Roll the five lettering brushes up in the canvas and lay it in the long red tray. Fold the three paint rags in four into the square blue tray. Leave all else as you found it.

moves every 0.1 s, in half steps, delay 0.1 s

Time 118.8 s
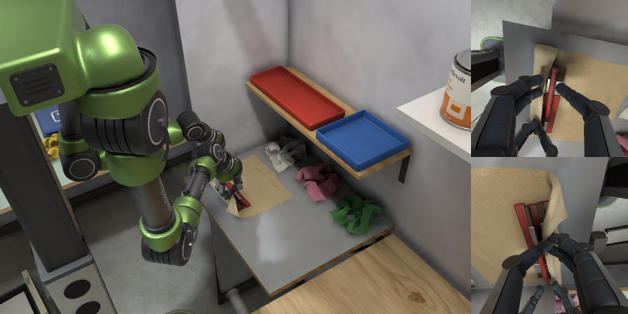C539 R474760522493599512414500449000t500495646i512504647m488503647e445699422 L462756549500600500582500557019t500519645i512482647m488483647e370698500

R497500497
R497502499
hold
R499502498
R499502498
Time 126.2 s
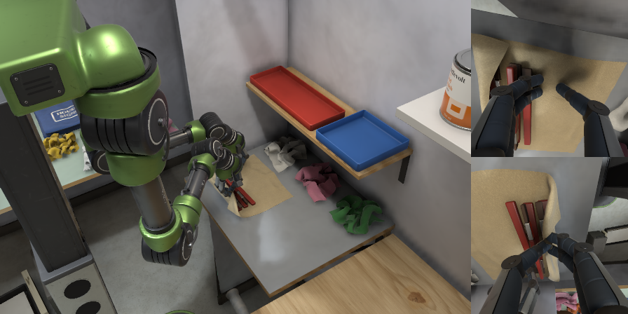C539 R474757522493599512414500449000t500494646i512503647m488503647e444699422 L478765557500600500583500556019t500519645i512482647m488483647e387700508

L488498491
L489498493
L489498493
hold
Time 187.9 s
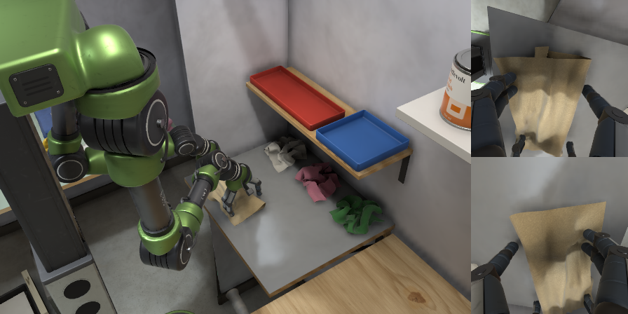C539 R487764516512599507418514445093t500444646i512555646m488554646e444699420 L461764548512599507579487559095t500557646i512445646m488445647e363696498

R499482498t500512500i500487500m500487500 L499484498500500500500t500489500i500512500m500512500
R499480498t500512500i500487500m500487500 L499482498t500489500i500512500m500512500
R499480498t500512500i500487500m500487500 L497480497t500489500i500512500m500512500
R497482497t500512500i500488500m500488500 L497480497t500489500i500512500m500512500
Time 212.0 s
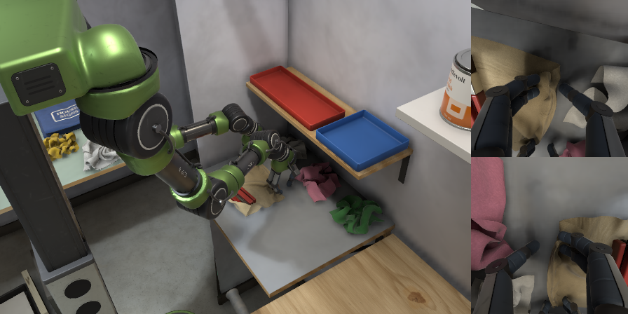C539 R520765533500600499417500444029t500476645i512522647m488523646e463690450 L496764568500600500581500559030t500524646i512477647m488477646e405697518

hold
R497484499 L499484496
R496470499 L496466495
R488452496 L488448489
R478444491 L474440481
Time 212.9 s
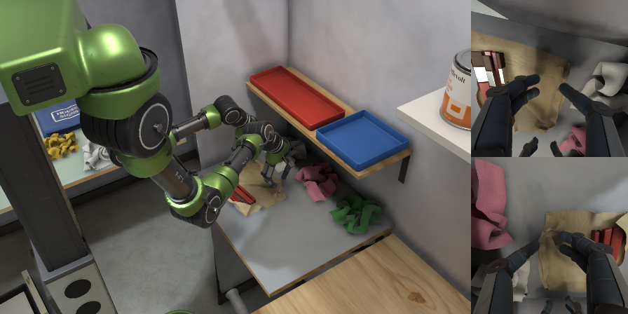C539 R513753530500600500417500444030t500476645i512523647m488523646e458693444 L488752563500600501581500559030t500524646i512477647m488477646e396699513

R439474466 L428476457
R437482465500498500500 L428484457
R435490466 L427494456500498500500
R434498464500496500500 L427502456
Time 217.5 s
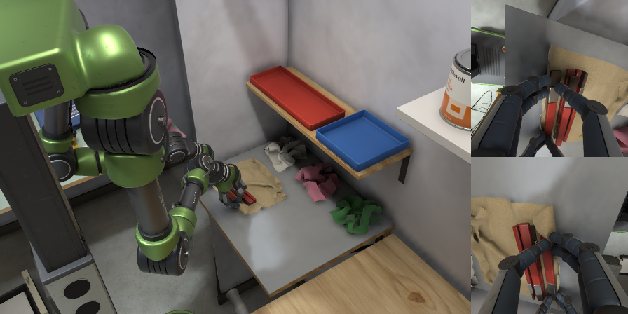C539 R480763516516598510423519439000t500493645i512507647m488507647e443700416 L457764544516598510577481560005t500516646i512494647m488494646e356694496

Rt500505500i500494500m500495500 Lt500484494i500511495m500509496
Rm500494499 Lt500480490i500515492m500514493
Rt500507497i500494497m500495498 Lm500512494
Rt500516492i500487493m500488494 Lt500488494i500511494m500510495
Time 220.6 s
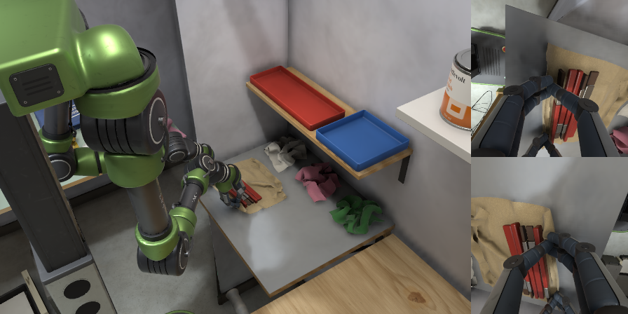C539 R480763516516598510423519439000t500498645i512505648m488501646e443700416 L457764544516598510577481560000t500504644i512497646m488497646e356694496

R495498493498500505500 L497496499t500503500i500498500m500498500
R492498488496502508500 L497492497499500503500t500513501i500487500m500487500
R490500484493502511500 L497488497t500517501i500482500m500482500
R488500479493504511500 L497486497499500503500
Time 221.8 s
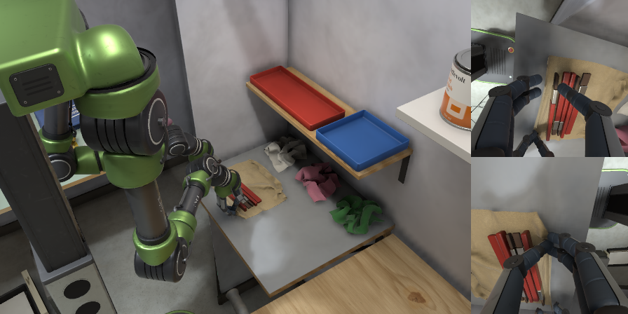C539 R477764507505600503419506442000t500497645i512505648m488501646e442700411 L456759543512599507578486561024t500521645i512480647m488480646e356694496

R496500472498502501500 L492488494498500505500
R496500472498502501500 L492488494498500505500
R497500473499502503500 L491488493498500505500
R498500471499502503500 L490488495498500505500
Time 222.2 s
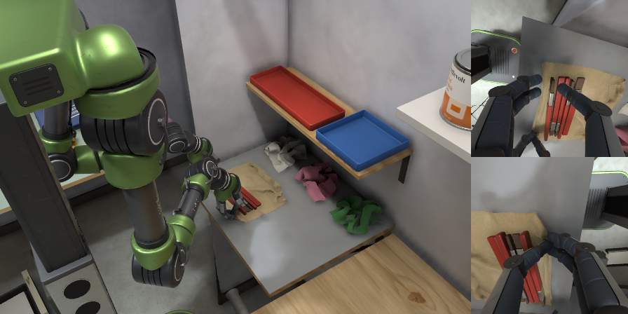C539 R476764503505600503418505443000t500497645i512505648m488501646e441699407 L454757543509599506578489561024t500521645i512480647m488480646e356694496

R499498473 L490490495496500506500
R497498473498502501500 L490490495
R497500473498502501500 L492490494498500505500
R498500475 L492490494498500505500
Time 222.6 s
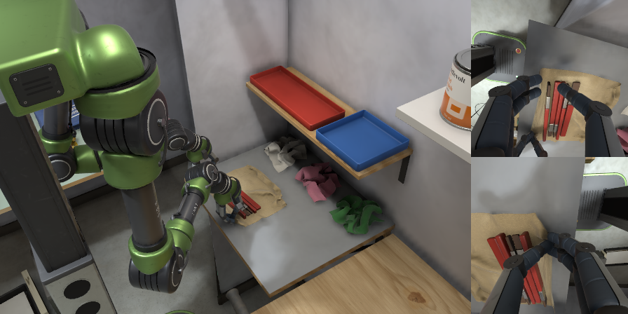C539 R476764499504600502418504443000t500497645i512505648m488501646e441699404 L453755542507600504579492561024t500521645i512480647m488480646e356694496

R497500480501502502500 L492492494
R497500486
hold
hold
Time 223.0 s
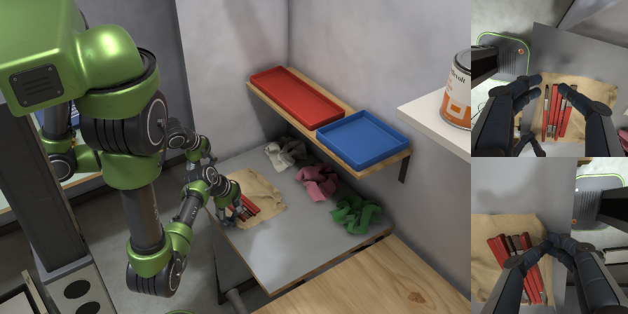C539 R476764496503600502417504444000t500497645i512505648m488501646e440699402 L452754541505600503579494561024t500521645i512480647m488480646e356694496

R499498498
hold
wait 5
L497504497499500503500
L494512494
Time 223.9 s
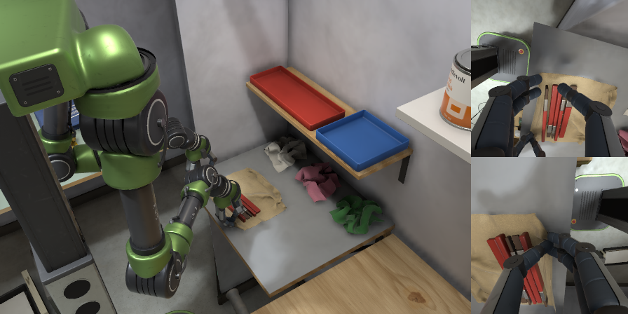C539 R476764496503600502417504444000t500497645i512505648m488501646e440699402 L452755541504600503579495561024t500521645i512480647m488480646e356694496

L490520489498502505500
L489526487498502505500
L489530487498504505500
L490534489497502503500
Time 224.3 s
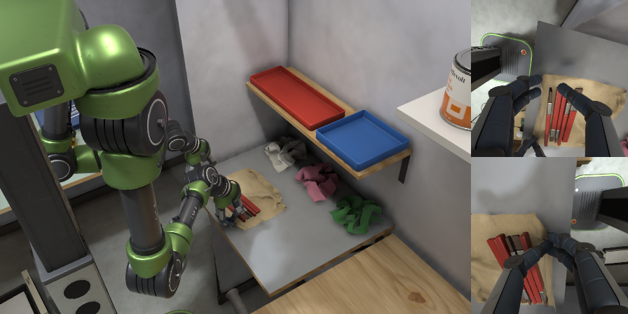C539 R476764496503600502417504444000t500497645i512505648m488501646e440699402 L450758540502600501580498561024t500521645i512480647m488480646e356694496

L492534490497502503500
L493532492
L495526493499500503500
L496520495
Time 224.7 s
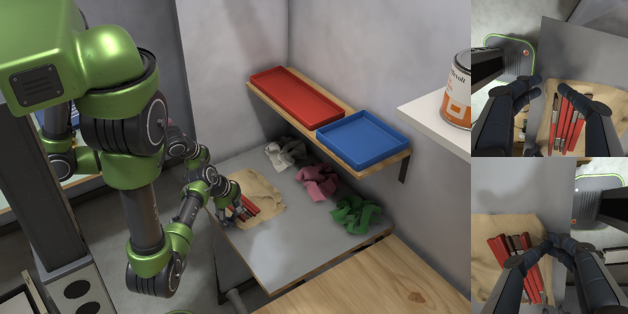C539 R476764496503600502417504444000t500497645i512505648m488501646e440699402 L449764538500600500580500560024t500521645i512480647m488480646e356694496

hold
L497506499
hold
hold
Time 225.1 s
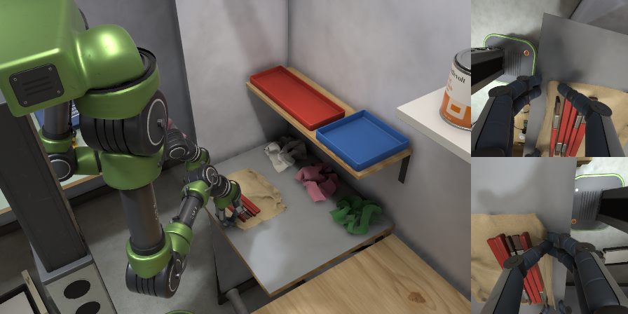C539 R476764496503600502417504444000t500497645i512505648m488501646e440699402 L449765538500600500580500560024t500521645i512480647m488480646e356694496

hold
Lt500497500i500504500m500504500
Lt500496500i500505500m500505500
Li500505500
Lt500496500i500505500m500505500
Lt500496500i500505500m500505500
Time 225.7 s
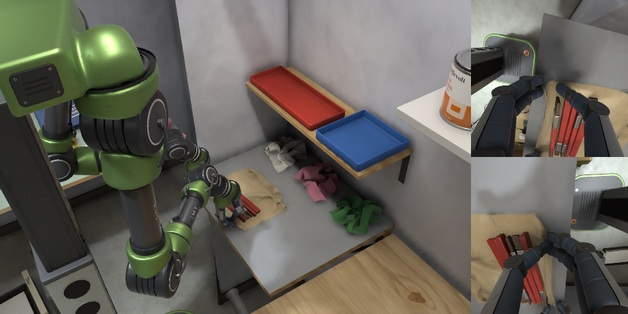C539 R476764496503600502417504444000t500497645i512505648m488501646e440699402 L449765538500600500580500560016t500518645i512485647m488485646e356694496

Lt500496500i500505500m500505500
Lt500496500i500505500m500505500
Lt500496500i500505500m500505500
Lt500496500i500505500m500505500
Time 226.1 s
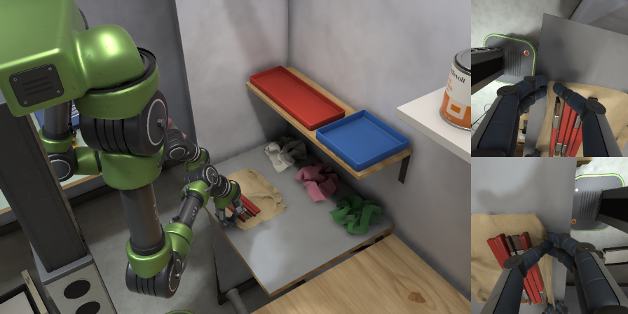C539 R476764496503600502417504444000t500497645i512505648m488501646e440699402 L449765538500600500580500560005t500513645i512491647m488490647e356694496

Lt500496501i500506500m500505500
Lt500496501i500506500m500505500
Lt500495500i500506500m500505500
Lt500494500m500505500
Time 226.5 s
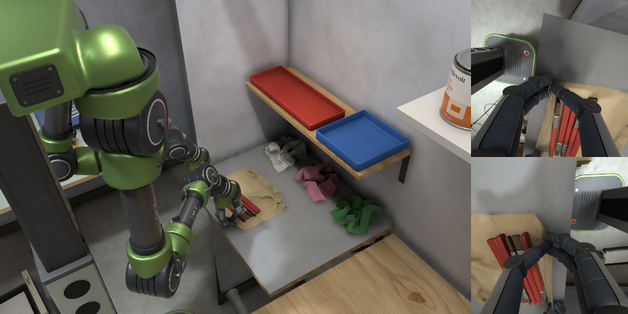C539 R476764496503600502417504444000t500497645i512505648m488501646e440699402 L449765538500600500580500560000t500509646i512496648m488496647e356694496

L499500498t500493499
Lt500490495i500509495m500508496
Lt500482490i500515492m500515492
Lt500476485i500520489m500520489
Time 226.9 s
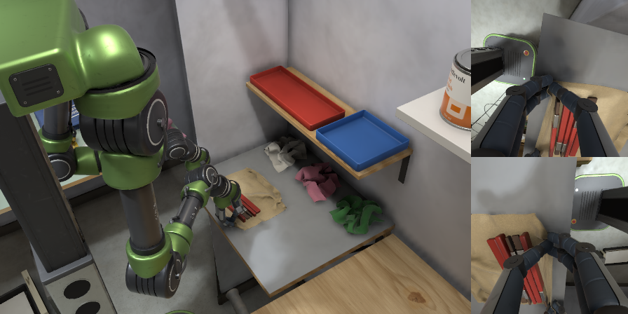C539 R476764496503600502417504444000t500498645i512505648m488501646e440699402 L449765538500600500580500560000t500507646i512498647m488497647e356694496

Lt500476486
Lt500477487
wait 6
R502496499 L500496500
R505492502 L503492501
R508486504 L506488504
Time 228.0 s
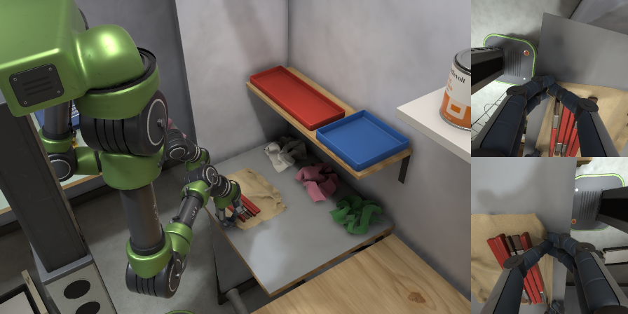C539 R476764496503600502417504444000t500498645i512505648m488501646e440699402 L449765538500600500580500560000t500506646i512499647m488497647e356694496

R509482507 L508484506
R511482507 L511484507
R512482509 L511484507
R514484510498500501500 L511484507
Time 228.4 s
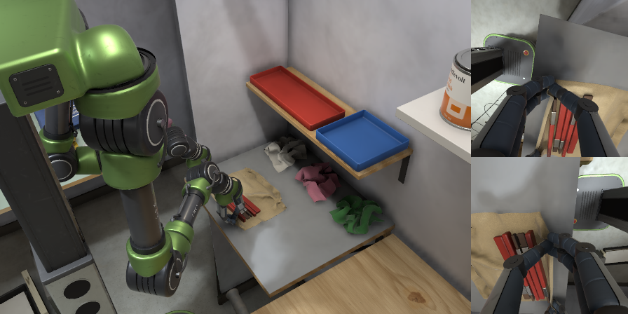C539 R478761497503600502417504444000t500498645i512505648m488501646e440699403 L451763539500600500580500560000t500506646i512499647m488497647e358694497

R517486511 L513486506
R518488510 L513486506
R518490510498500501500 L515486507
R518490510 L515486507
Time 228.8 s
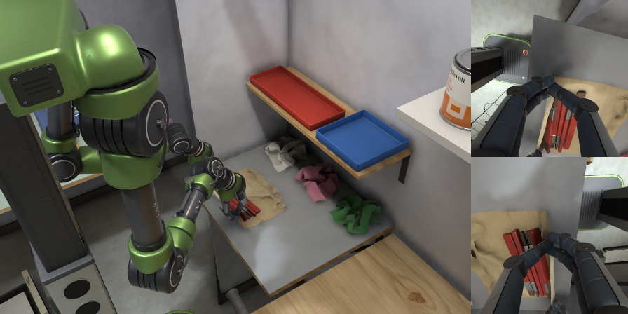C539 R481759499503600501417503444000t500498645i512505648m488501646e441699406 L453761541500600500580500560000t500506646i512499647m488497647e360695497

R518490510499498503500 L515486507
R518490510499498503500 L513488508
R518490510 L513488508
R518490509 L513488506
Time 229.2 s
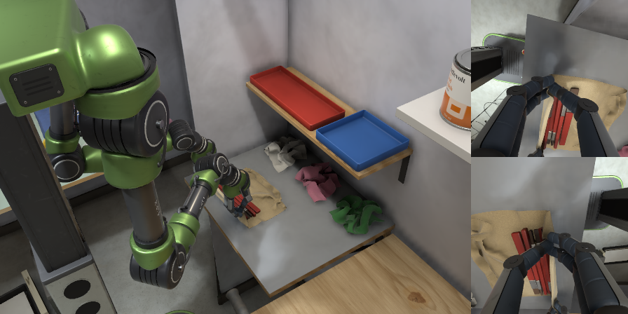C539 R484758501501600500418501443000t500498645i512505648m488501646e441699409 L456759542500600500580500560000t500506646i512499647m488497647e362696498

R516490509498500501500 L513488506
R513492508 L510490505
R511494507 L508492504
hold
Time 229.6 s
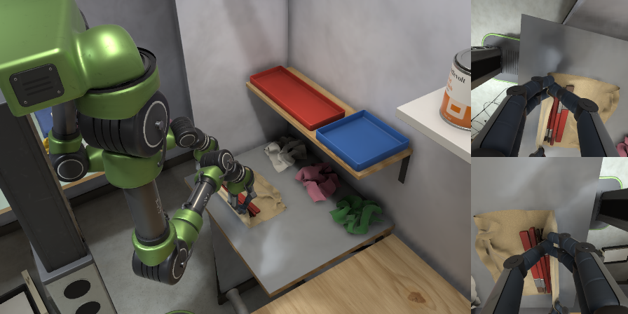C539 R486757503501600500418500443000t500498645i512505648m488501646e442700412 L457757543500600500580500560000t500506646i512499647m488497647e364696499

hold
hold
L499498498
hold
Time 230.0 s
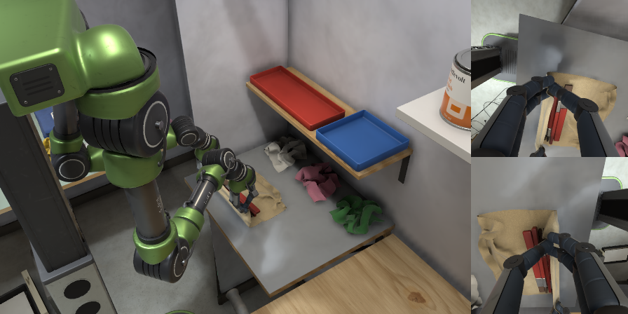C539 R487756503501600499418500443000t500498645i512505648m488501646e442700412 L458757543500600500580500560000t500506646i512499647m488497647e364697499

R499498498
hold
hold
R499498498 L500498500
R500496500 L503496501
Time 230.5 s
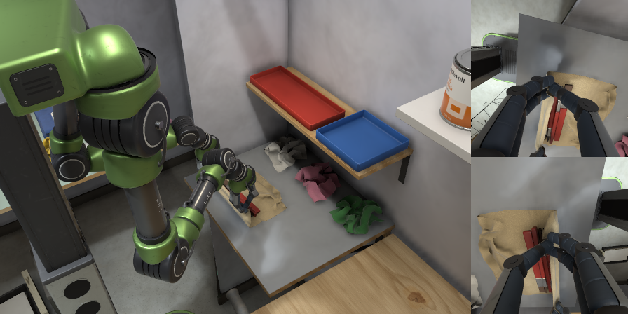C539 R487756503501600499418500443000t500498645i512505648m488501646e442700412 L458757543500600500580500560000t500506646i512499647m488497647e365697499

R503494501 L508494504
R505494502 L510492505
R508492504 L513490506
R508492504 L513490508
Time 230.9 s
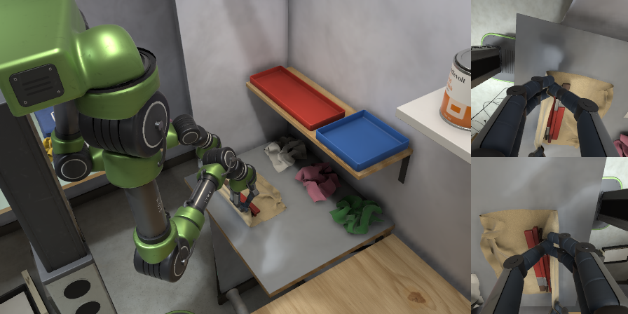C539 R488755504501600499418500443000t500498645i512505648m488501646e443700413 L460756544500600500580500560000t500506646i512499647m488497647e366697500

R508492504 L513490508
R508492504 L515490507
R508492504 L515490507
R508492504 L515490507
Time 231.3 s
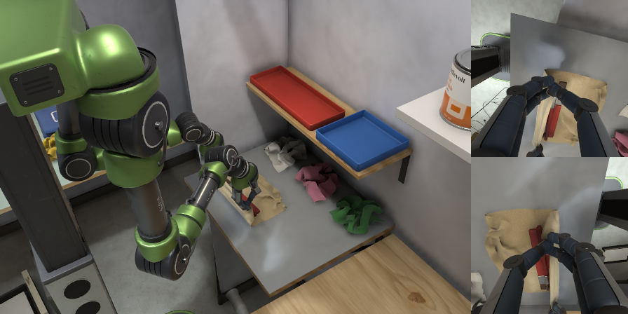C539 R489754505501600499418500443000t500498645i512505648m488501646e443700414 L462754546500600500580500560000t500506646i512499647m488497647e369698501

R508492504 L513490508
R508492504 L513490508
R508492504 L513490506
R508494504 L513492506
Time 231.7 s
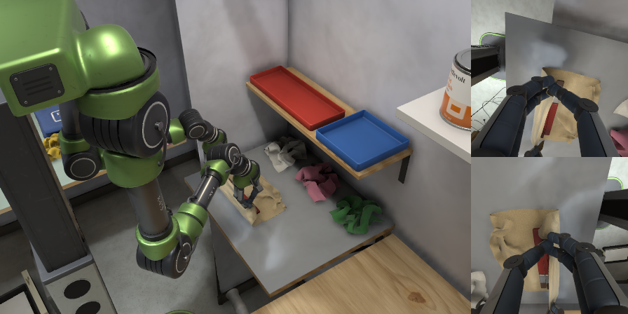C539 R491753506501600499418500443000t500498645i512505648m488501646e444700416 L465753547500600500580500560000t500506646i512499647m488497647e372698502

R505494502 L510492505
R505496502 L510494505
hold
L503496501
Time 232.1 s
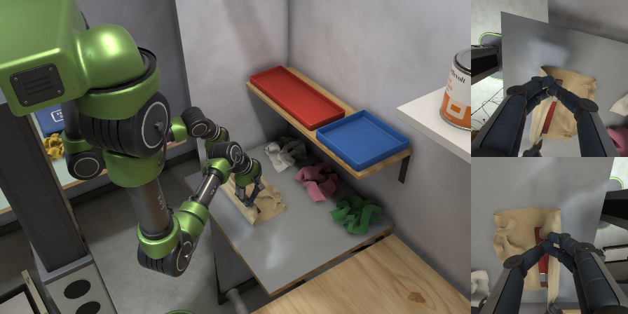C539 R492753506501600499418500443000t500498645i512505648m488501646e444699417 L467752548500600500580500560000t500506646i512499647m488497647e373699503

R499498498
hold
hold
hold
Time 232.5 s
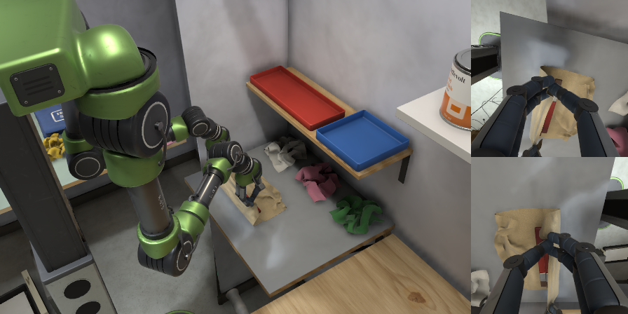C539 R492753506501600499418500443000t500498645i512505648m488501646e444699417 L467752549500600500580500560000t500506646i512499647m488497647e374699503

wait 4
R503502501501498502500 L503502501499500503500
R505504502499498504500 L508504504
R513508506 L513508506497500503500
R515510507498500505500 L516512509498500505500
R518512510498500505500 L516514509498500505500
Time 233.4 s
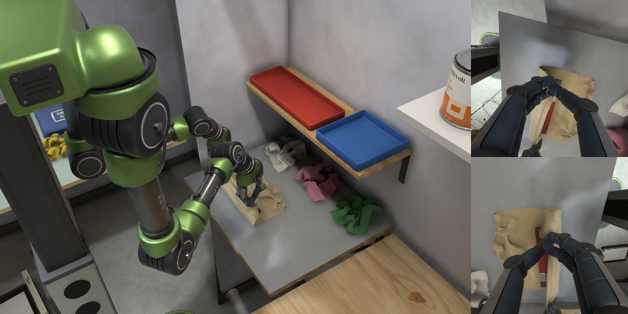C539 R493754507498600499418498443000t500498645i512505648m488501646e445699419 L468753550498600499580502560000t500506646i512499647m488497647e377699504

R516514509498500507500 L516516509498500505500
R515514507498500507500 L513516508498500505500
R513516508498500507500 L513518508498500505500
R513518506498500505500 L513520506498500505500
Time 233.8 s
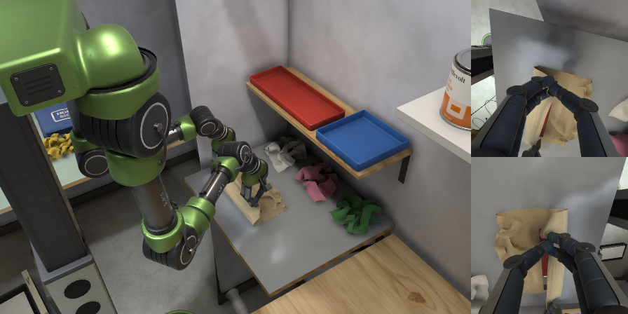C539 R496756509495600498418495443000t500498645i512505648m488501646e447699422 L471756551495600497580505560000t500506646i512499647m488497647e381699506

R510520505496500506500 L513520506498500505500
R510520505 L510520505498500505500
R510518505497500503500 L508518506497500503500
R508516504 L508516504497500503500
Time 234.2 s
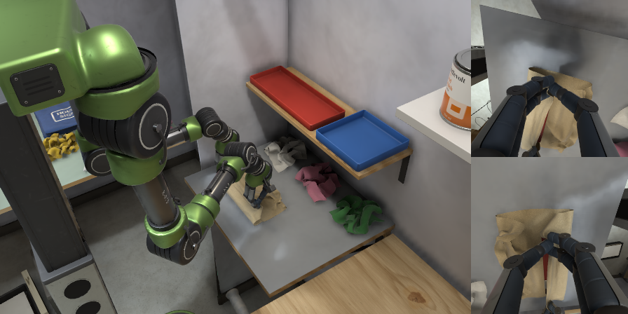C539 R498759510492600496418491443000t500498645i512505648m488501646e449699425 L473759552492600496580509560000t500506646i512499647m488497647e385700508

R505512502499500503500 L505512502
hold
hold
L500500500
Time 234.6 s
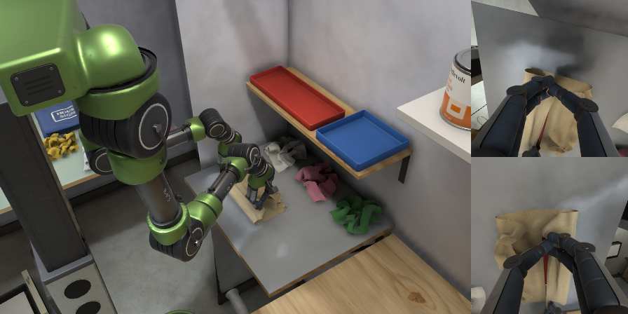C539 R499761510491599495419489443000t500498645i512505648m488501646e450698427 L474761553491599495580510560000t500506646i512499647m488497647e386700508

hold
hold
hold
hold
hold
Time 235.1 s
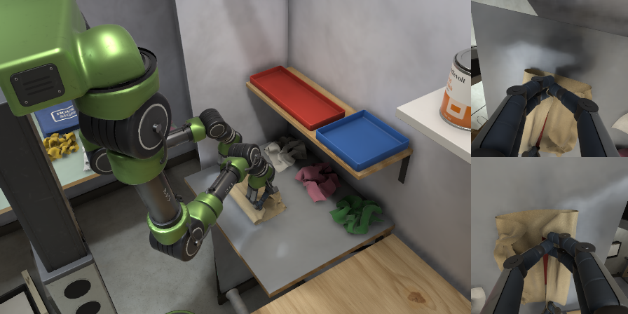C539 R499761510491599495419489443000t500498645i512505648m488501646e450698427 L474761553491599495580510560000t500506646i512499647m488497647e386700508

R497500499
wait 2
Rt500518489i500483491m500488493 Lt500480489i500515492m500516492
Rt500505495i500494495m500499497 Lt500492494i500503496m500505496
Rt500491499i500506498m500510500 Lt500506499i500490499m500492499
Rt500486501i500511500m500514501 Lt500511500i500485500m500487500
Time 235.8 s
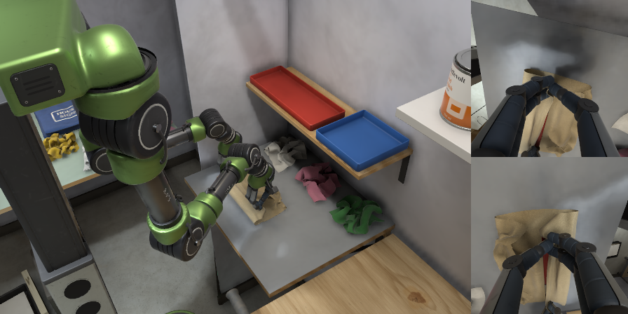C539 R499761510491599495419489443000t500496644i512506646m488504645e450698427 L474761553491599495580510560000t500507644i512496646m488496646e386700508

Rt500485502i500512501 Lt500512501i500485500m500486500
R499500498t500491501i500508501 Lt500507501i500491501m500491501
Rt500497500i500502500 Li500497500m500497500
hold
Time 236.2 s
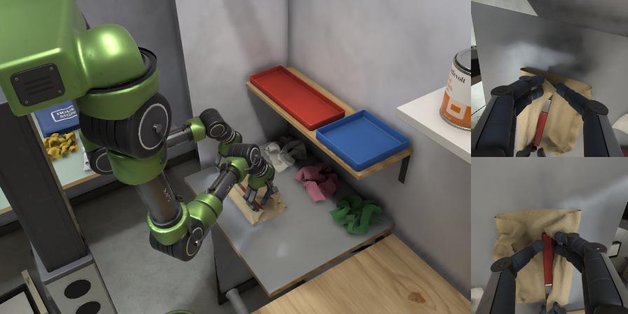C539 R499762510491599495419489443017t500482645i512517647m488515646e450698427 L474761553491599495580510560017t500517645i512483646m488483647e386700508

Rt500501500 Li500501500
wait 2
R503496501 L502496499
R508492504 L507492502
R513488506 L512486504
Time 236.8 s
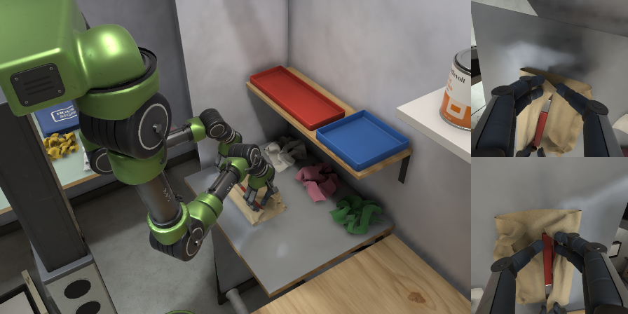C539 R499761511491599495419489443016t500483645i512516647m488516646e450698427 L474761553491599495580510560017t500518645i512484646m488484646e387700509

R515482507501500497500 L515482505501500497500
R517478507502500495500 L515478505502500495500
R517474505504500492500 L515476505504500494500
R514474504506500492500 L512474504506500492500
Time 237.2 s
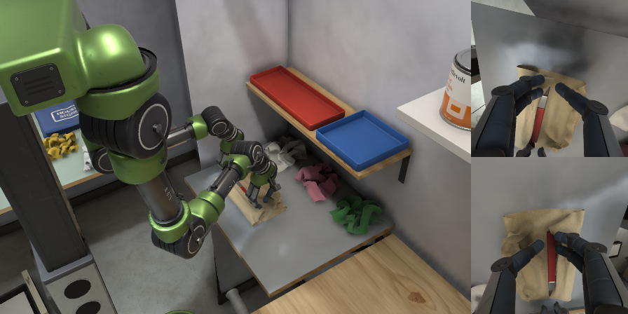C539 R502758512492600496418491443016t500483645i512516647m488516646e451698428 L477758554493600496580508560017t500518645i512484646m488484646e388700509

R513474502506500492500 L511474502506500492500
R511474502506500492500 L511474502506500492500
R511476500504500492500 L511476500504500492500
R509480501504500492500 L509480501504500494500
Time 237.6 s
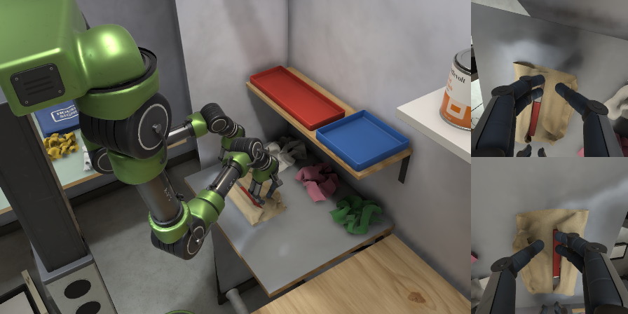C539 R504754513497600499418497443016t500483645i512516647m488516646e450698427 L479754555497600499580503560017t500518645i512484646m488484646e388700509

R506484500 L506486500502500495500
R504490501502500495500 L503490501
hold
hold
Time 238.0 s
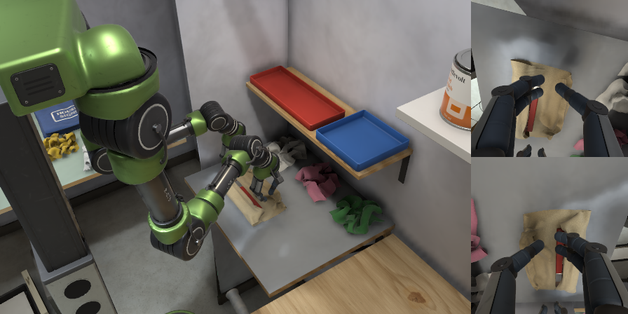C539 R505752513499600500418499443016t500483645i512516647m488516646e450698427 L480753555499600500580501560017t500518645i512484646m488484646e387700509

hold
R502504495497500503500 L503506497499500503500
R506512492496502508500 L509512495496500508500
R511522490494504513500 L516522492493500511500
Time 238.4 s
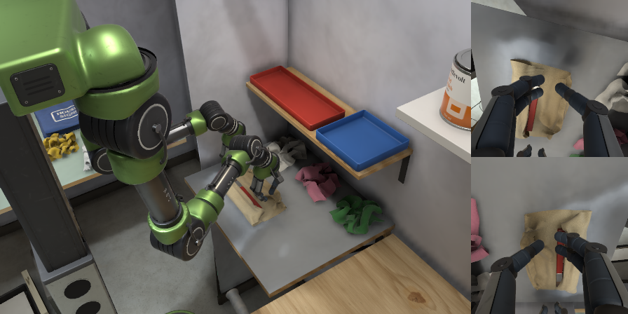C539 R506753512498600499418497443016t500483645i512516647m488516646e450698427 L481754555497600499580503560017t500518645i512484646m488484646e388700509

R515528488491504516500 L520526491492500513500
R517532488490504514500 L520532491492500513500
R515534488492504513500 L518534492494500513500
R509536490 L513536493495500510500
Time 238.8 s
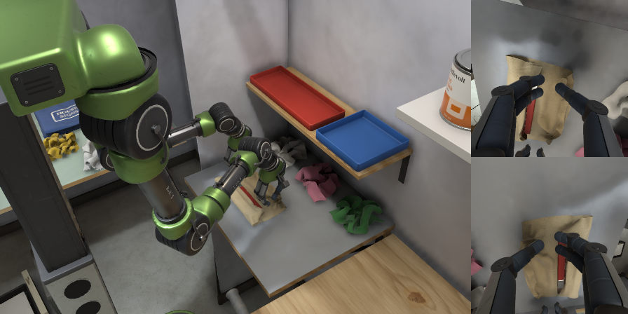C539 R508758511490599494417489445016t500483645i512516647m488516646e453697431 L483758554491599495580511560017t500518645i512484646m488484646e395699512

R506534494498502505500 L507534495
R501530496 L501530497
R499522498 L499522498
R497514499 L497514499
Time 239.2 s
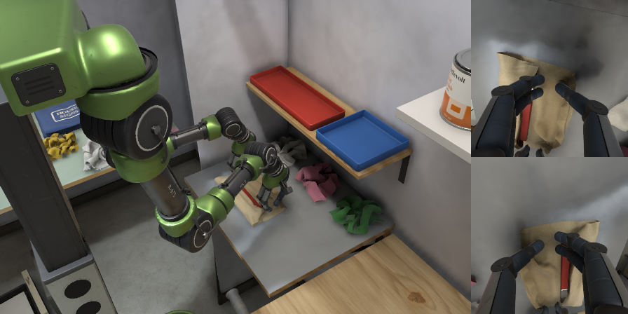C539 R509763510488599493417486446016t500483645i512516647m488516646e454697432 L484764554488599493579514559017t500518645i512484646m488484646e397699513

R500506500500500500500
hold
R499500498
hold
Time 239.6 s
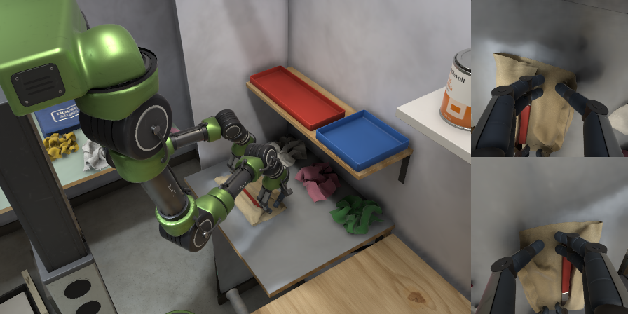C539 R509764510488599493417486446016t500483645i512516647m488516646e455697432 L484764554488599493579513560017t500518645i512484646m488484646e397699513

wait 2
L499500498
hold
R497500499 L499502498
hold
L497502499
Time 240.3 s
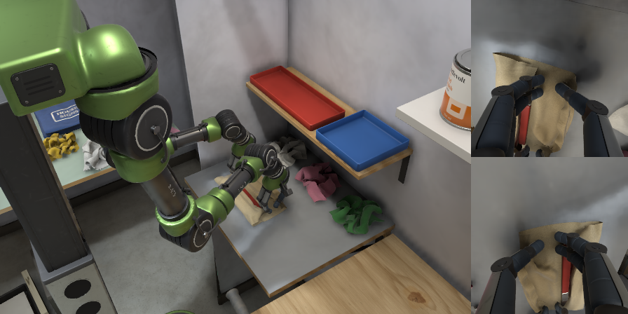C539 R509764510488599493417486446016t500483645i512516647m488516646e455697432 L484765554488599493579513560017t500518645i512484646m488484646e397699513

R502500499 L500502500t500499500
R504500501 L503502503
R510500503 L506502506
R512500504 L508502510
R515500505 L508502512
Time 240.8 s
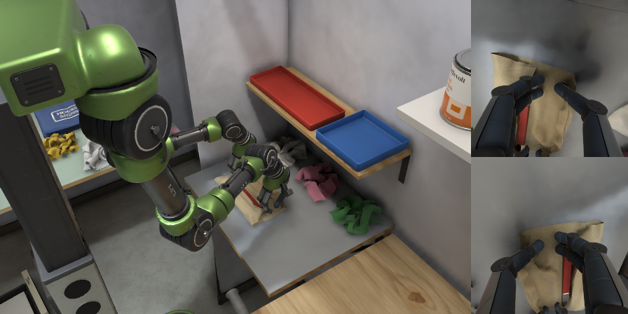C539 R510765511488599493417486446016t500483645i512516647m488516646e455697433 L485765554488599493579513560014t500515645i512484646m488484646e399699514

R514502504 L510500511t500503501
R514502504 L510500511
R514502504 L510502511t500504501
R514502504 L510502511t500504501
